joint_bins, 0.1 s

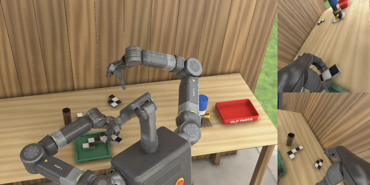R joints 128 46 -78 107 86 -97 60, 487 -181 288, 0 0 -100, 100 0 0, 96, tips 15 -12 123, 21 106 124, 4 106 125, -13 107 122, -28 104 102. L joints 97 23 -82 117 78 -63 23, 380 -74 72, 0 0 -100, -27 96 0, 24, tips 16 -26 124, 24 -65 126, 6 -65 125, -10 -42 56, -22 -42 51. Torso joints 181. Base. Camera -626 689 1420, 56 -51 -65, -66 -75 2

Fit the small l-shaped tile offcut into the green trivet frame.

128 128 128 128 128 128 128 255 128 128 128 128 128 128 128 128 128 128 128 128 128 128 128 126 130 130 124 140 127 105 25 128 128 128 128 128 128 128 128 128 128 128 128 128 128 128 128 128 128 128
